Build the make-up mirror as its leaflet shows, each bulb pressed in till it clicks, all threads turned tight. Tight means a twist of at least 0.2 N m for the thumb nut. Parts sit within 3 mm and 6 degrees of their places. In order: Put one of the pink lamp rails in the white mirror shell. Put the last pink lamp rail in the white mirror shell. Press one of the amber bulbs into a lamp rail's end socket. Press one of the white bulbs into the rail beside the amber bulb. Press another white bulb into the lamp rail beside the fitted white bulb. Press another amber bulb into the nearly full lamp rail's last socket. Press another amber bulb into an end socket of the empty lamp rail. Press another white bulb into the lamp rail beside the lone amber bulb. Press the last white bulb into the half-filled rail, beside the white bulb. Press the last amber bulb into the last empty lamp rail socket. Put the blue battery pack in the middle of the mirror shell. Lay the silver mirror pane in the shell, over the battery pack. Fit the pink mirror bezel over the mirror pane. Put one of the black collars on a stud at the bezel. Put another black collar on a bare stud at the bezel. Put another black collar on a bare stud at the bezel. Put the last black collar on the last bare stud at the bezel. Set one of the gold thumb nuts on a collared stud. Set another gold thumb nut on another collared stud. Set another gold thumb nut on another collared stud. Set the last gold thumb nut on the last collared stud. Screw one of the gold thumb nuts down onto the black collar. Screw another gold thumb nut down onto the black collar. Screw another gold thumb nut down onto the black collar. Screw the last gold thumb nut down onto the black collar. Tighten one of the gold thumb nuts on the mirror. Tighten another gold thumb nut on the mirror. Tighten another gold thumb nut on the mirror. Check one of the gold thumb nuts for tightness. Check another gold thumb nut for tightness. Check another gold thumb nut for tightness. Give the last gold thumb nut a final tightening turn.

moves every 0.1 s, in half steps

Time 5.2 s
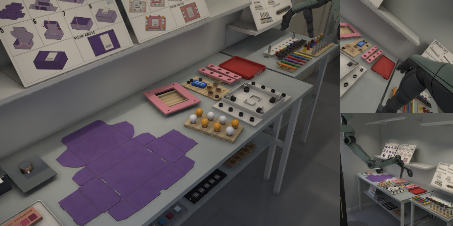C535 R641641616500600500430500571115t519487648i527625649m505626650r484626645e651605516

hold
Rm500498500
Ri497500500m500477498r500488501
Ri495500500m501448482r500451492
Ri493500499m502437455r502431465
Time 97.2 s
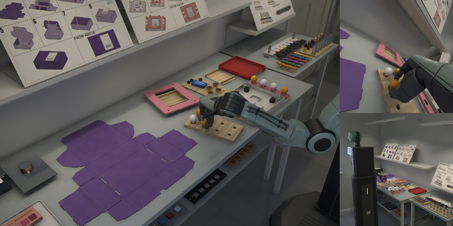C535 R529697518493596527475472593014t520532648i521578650m508553589r487548580e623685477

Rt500508498i501491497m500500499r500500499
Rt502518495i503481494m500500496r500500496
Rt502527491i504474491
R500488500m500500496r500500496
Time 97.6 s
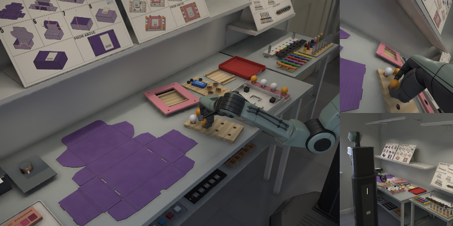C535 R529697518493596527475472593011t520534648i521576649m508553586r487548576e623685477

R502474500t502526492m500500496r500500497
R503454505i504475491m500500496r500500497
R508442514m500500496r500501497
R521446539
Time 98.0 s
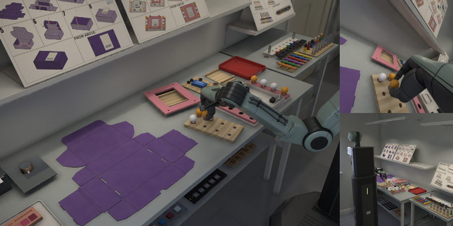C535 R530686520493596527475472593011t520534648i521576649m508553581r487549572e620684477

R536460566m500500496r500501497
R545478582
R548492587m500501497r500501497
R550500587
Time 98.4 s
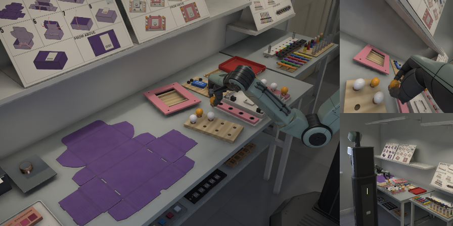C535 R540682538493596526475473593012t519534648i521576649m508554577r487550569e623685484

R551502585
R546508580m500500499r500501499
R541518573
R527526548
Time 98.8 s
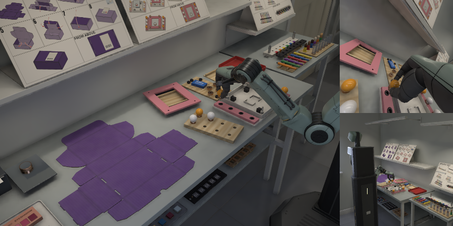C535 R549685555493596526475473593012t519534648i521576649m508554576r487551567e630688491

R514528523
R505518507
hold
hold
hold
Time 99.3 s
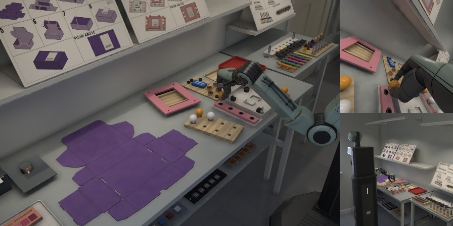C535 R550688557493596527475472593012t519534648i521576649m508554576r487551567e633689491

hold
hold
Rt504526491
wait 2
R500512500
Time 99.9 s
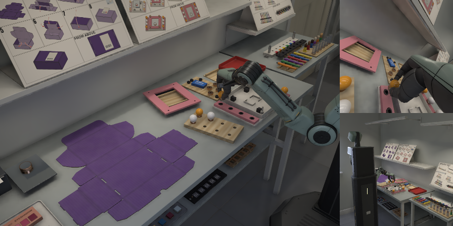C535 R550688557493596527475472593011t520534648i521576650m508554576r487551567e633689491

R498524500
R498526498
R500520498
R500512500
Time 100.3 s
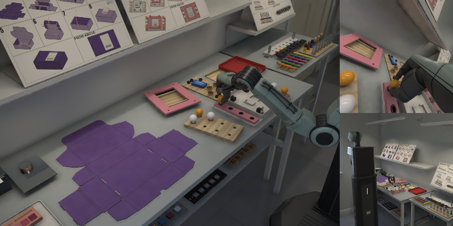C535 R550693557493596527475472593011t520534648i521576650m508554576r487551567e635690490

hold
hold
hold
R500502500
R500506500
